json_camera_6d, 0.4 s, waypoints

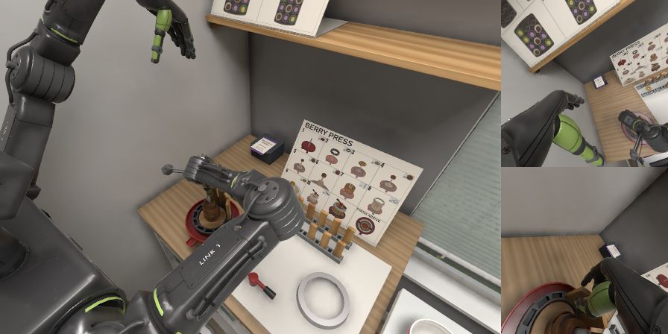R -134 76 869, 3 72 69, 13 -69 71, 12, tips 16 28 124, 16 65 125, 7 44 67, -10 42 59, -22 40 54. L -183 -268 595, -8 85 53, -50 42 -76, 96, tips 15 12 123, 21 -106 124, 4 -106 125, -13 -107 122, -28 -104 102. Base. Camera 1651, -2 -72 -69
{"right": {"position": [-0.134, 0.076, 0.869], "rotation": [-0.990, -0.072, 0.118, 0.135, -0.689, 0.712], "gripper": 0.012, "thumb": [0.016, 0.028, 0.124], "index": [0.016, 0.065, 0.125], "middle": [0.007, 0.044, 0.067], "ring": [-0.010, 0.042, 0.059], "little": [-0.022, 0.040, 0.054]}, "left": {"position": [-0.183, -0.268, 0.595], "rotation": [0.863, 0.325, -0.387, -0.499, 0.423, -0.756], "gripper": 0.096, "thumb": [0.015, 0.012, 0.123], "index": [0.021, -0.106, 0.124], "middle": [0.004, -0.106, 0.125], "ring": [-0.013, -0.107, 0.122], "little": [-0.028, -0.104, 0.102]}, "base": [0.000, 0.000, 0.000]}

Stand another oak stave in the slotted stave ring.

{"right": {"position": [-0.120, 0.052, 0.845], "rotation": [-0.982, -0.107, 0.154, 0.185, -0.682, 0.707], "gripper": 0.014, "thumb": [0.015, 0.026, 0.124], "index": [0.015, 0.067, 0.125], "middle": [0.006, 0.044, 0.072], "ring": [-0.010, 0.041, 0.064], "little": [-0.021, 0.040, 0.057]}, "left": {"position": [-0.183, -0.268, 0.595], "rotation": [0.863, 0.324, -0.388, -0.499, 0.423, -0.756], "gripper": 0.096, "thumb": [0.015, 0.012, 0.123], "index": [0.021, -0.106, 0.124], "middle": [0.004, -0.106, 0.125], "ring": [-0.013, -0.107, 0.122], "little": [-0.028, -0.104, 0.102]}, "base": [0.000, 0.000, 0.000]}
